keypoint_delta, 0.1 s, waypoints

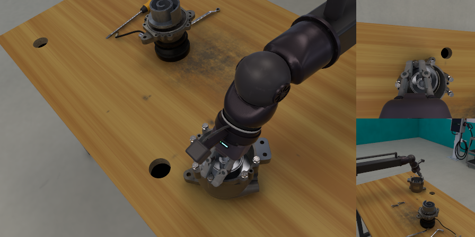R -7 504 240, -40 87 -29, -72 -10 69, 12. Camera 628, -11 81 58, 99 13 0

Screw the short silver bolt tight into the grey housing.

R500499500496499503504500497
